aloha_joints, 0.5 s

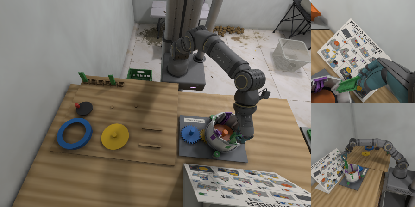R joints -11 33 19 53 -21 60 26, 606 204 1076, -1 8 -100, 100 6 -1, 0, tips 12 33 104, 19 45 105, 6 46 104. Torso joints 479. Base. Camera 830 -87 1621, -53 -4 -85, -8 100 0
[-0.189, 0.579, 0.323, 0.922, -0.367, 1.049, 0.457, 0.00, 0.012, 0.033, 0.104, 0.019, 0.045, 0.105, 0.006, 0.046, 0.104, 0.479, 0.000, 0.000, 0.000]

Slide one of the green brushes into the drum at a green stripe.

[-0.217, 0.587, 0.307, 0.908, -0.398, 1.062, 0.475, 0.00, 0.013, 0.046, 0.099, 0.018, 0.038, 0.102, 0.005, 0.039, 0.101, 0.479, 0.000, 0.000, 0.000]
